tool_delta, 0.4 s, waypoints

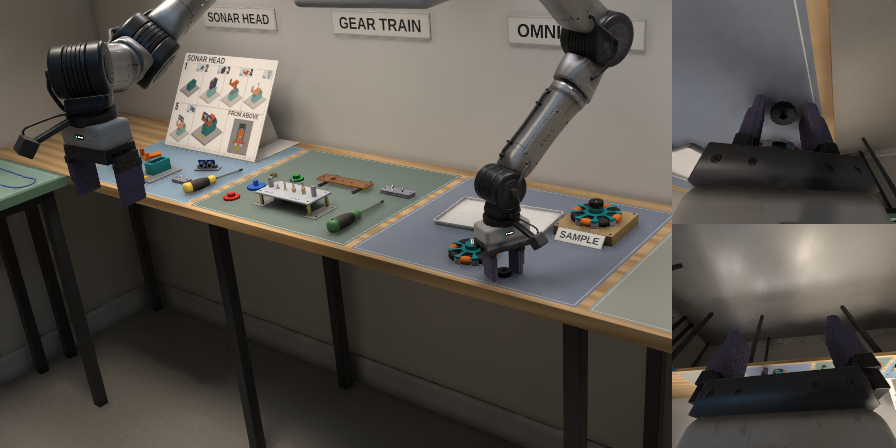R -371 396 1135, 0 100 0, -79 0 62, 94. L 241 763 1476, 0 100 0, -94 0 -34, 44. Base. Camera 1600, -4 39 92, 99 11 0

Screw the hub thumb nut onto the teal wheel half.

L500500500500500500474 B500500500
